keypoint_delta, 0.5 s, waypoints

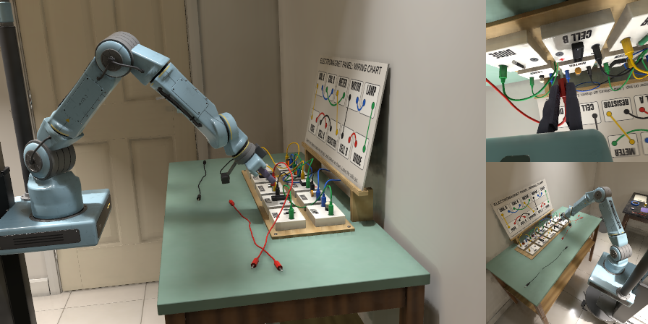R 53 393 1325, 65 75 11, -15 -1 99, 11. Base. Camera 1304, -1 25 97, 100 6 0

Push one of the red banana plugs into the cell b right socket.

R503534492514485523515485502
